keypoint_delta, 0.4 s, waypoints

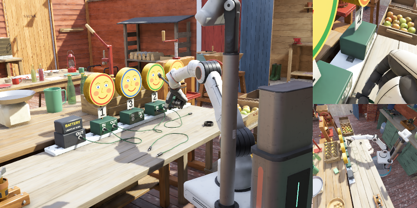R 65 563 1968, -40 90 16, 64 15 75, 0, tips 26 51 154, 26 77 157, 10 64 89, -14 61 79, -31 60 72. Base. Camera 609, -1 26 97, 100 3 0

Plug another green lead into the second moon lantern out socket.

R492500508500500500500500500t501505498i501495498m500500500r499500500l501499501 B500500500
